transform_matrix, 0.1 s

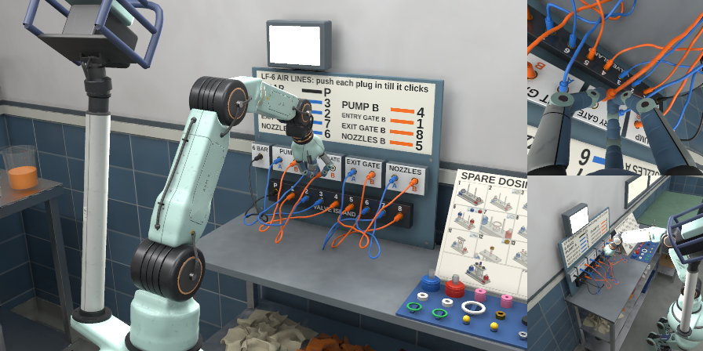R 616 141 1086, 52 14 -85, -27 96 -1, 5, tips 0 -22 144, 3 1 145, -6 -1 147. Base. Camera -728 -995 1677, 67 67 -32, 70 -71 -3
matrix: -0.812 -0.274 0.515 0.616 -0.237 0.962 0.138 0.141 -0.533 -0.010 -0.846 1.086; gripper: 0.005; thumb: 0.000 -0.022 0.144; index: 0.003 0.001 0.145; middle: -0.006 -0.001 0.147
base: 0.000 0.000 0.000

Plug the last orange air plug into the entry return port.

matrix: -0.797 -0.300 0.524 0.649 -0.257 0.954 0.154 0.148 -0.546 -0.012 -0.838 1.083; gripper: 0.040; thumb: 0.000 0.006 0.128; index: -0.034 -0.019 0.105; middle: 0.034 -0.020 0.103
